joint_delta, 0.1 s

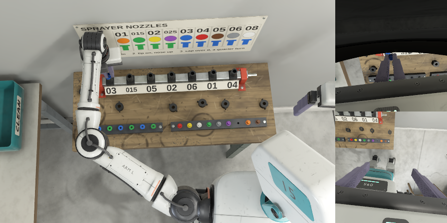R joints 152 22 -96 80 -34 115 -112, 300 -100 494, 0 0 -100, 0 -100 0, 128. L joints 101 64 -95 64 93 -97 11, 495 533 152, -1 -1 -100, 20 -98 1, 11. Torso joints 386. Base. Camera 46 279 1399, 25 2 -97, 6 -100 -1

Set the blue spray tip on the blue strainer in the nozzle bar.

R500500500500500501500500 L482495499476494521480497 B500500500
